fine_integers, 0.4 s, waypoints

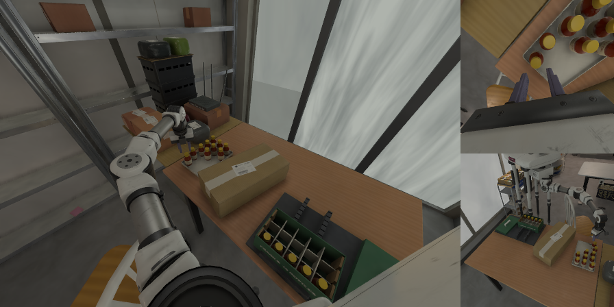R 940 -26 130, 9 0 -100, -5 -100 0, 37. Base. Head -21 41. Camera 249 -30 669, 70 -26 -66, -35 -94 0
93960,-2607,13001,-31357,819,-1408,3686,0,0,0,-3585,7216

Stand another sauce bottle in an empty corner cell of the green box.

94532,-2505,12230,-31337,745,-1540,3686,-15,17,0,-3559,7218
